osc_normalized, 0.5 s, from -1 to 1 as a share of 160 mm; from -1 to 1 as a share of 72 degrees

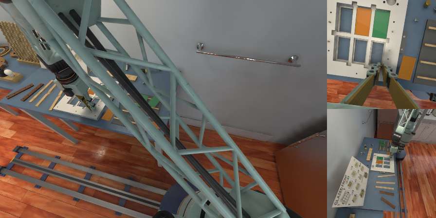R 410 778 903, 0 0 -100, 0 -100 0, 9. Base. Camera 49 227 1581, 55 13 -82, 24 -97 0

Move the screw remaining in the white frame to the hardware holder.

[0.234, 0.000, 0.245, 0.000, 0.000, 0.000, 1.00, 0.000, 0.000, 0.000]
